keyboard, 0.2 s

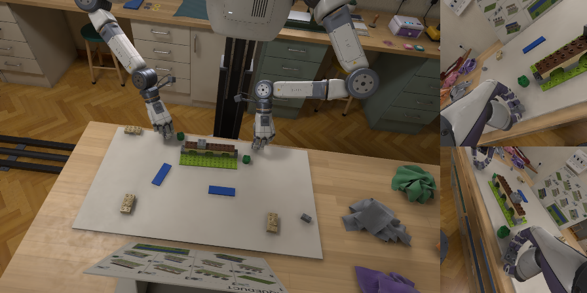R -153 818 728, 0 100 0, 57 0 -82, 36, tips 15 21 125, 24 72 125, 6 71 125, -10 40 66, -21 39 60. L 218 814 681, 0 100 0, -10 0 100, 14, tips 15 -32 124, 24 -60 126, 6 -61 125, -10 -40 66, -21 -39 59. Base. Camera 851, 7 78 63, 100 -9 0

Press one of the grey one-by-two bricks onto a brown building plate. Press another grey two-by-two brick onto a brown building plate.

R> x8 thumb 0 2 0 index 0 -2 0 middle 0 -3 0 L> a6 r16 s3 e6 x14 thumb 1 -13 -5 index -1 7 -3 middle 0 5 -3 ring 0 0 -3 little 0 -1 -1
